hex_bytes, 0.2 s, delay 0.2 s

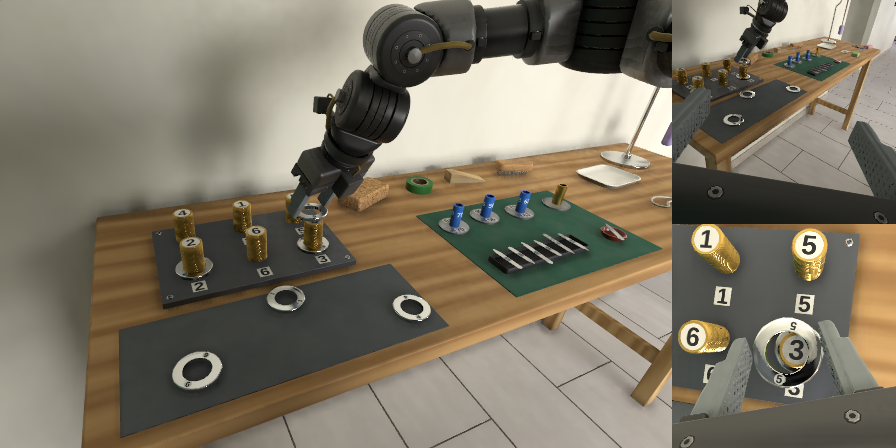R -23 302 577, -36 86 37, 72 0 69, 54. L -201 152 -36, 49 7 87, 86 12 -50, 110. Camera 394, 3 51 86, 100 -6 0

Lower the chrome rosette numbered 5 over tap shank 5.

9308998FE7FF8098329748008007FF800800800000
